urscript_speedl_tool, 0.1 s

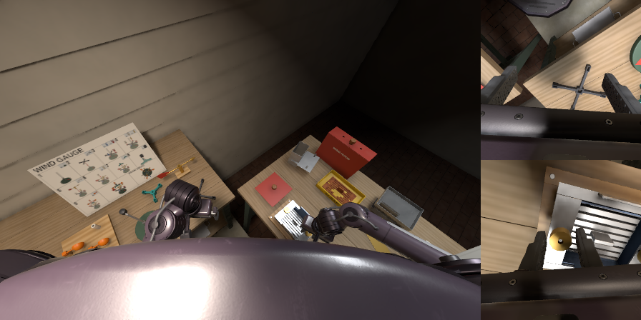R 292 772 120, 0 100 0, -83 0 55, 37. L -146 609 150, 0 100 0, -100 0 1, 110. Base. Camera 843, 0 84 54, 100 0 0

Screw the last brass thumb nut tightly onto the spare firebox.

speedl(in_tool([0.000, 0.000, 0.000, 0.00, 0.01, -1.07]), a=5) # right
rq_move(169) # right
speedl(in_tool([0.000, 0.000, 0.000, 0.00, 0.00, 0.00]), a=5) # left
rq_move(0) # left
set_base([0.000, 0.000, 0.00])
